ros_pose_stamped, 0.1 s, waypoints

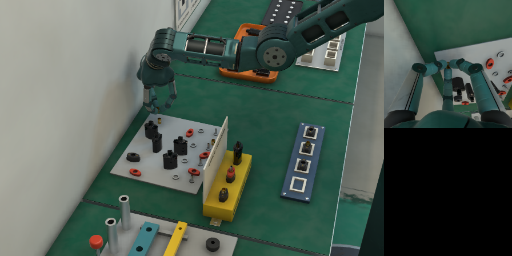R 465 424 47, 0 0 -100, -100 -6 0, 7, tips 0 -11 152, 10 6 152, -10 6 152. Base. Camera -737 895 979, 71 -34 -62, -43 -90 0
pose: {position: {x: 0.4649, y: 0.4236, z: 0.0471}, orientation: {x: 0.729, y: -0.684, z: 0.002, w: 0.001}}
gripper: {position: 0.0068}
thumb: {thumb_x: 0.0000, thumb_y: -0.0114, thumb_z: 0.1517}
index: {index_x: 0.0103, index_y: 0.0060, index_z: 0.1521}
middle: {middle_x: -0.0101, middle_y: 0.0059, middle_z: 0.1521}
base: {forward: 0.0000, left: 0.0000, turn_left: 0.000}

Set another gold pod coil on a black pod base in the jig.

pose: {position: {x: 0.4530, y: 0.4076, z: 0.0547}, orientation: {x: 0.737, y: -0.675, z: 0.002, w: 0.002}}
gripper: {position: 0.0000}
thumb: {thumb_x: 0.0000, thumb_y: -0.0094, thumb_z: 0.1508}
index: {index_x: 0.0078, index_y: 0.0043, index_z: 0.1507}
middle: {middle_x: -0.0077, middle_y: 0.0041, middle_z: 0.1507}
base: {forward: 0.0001, left: 0.0000, turn_left: 0.001}
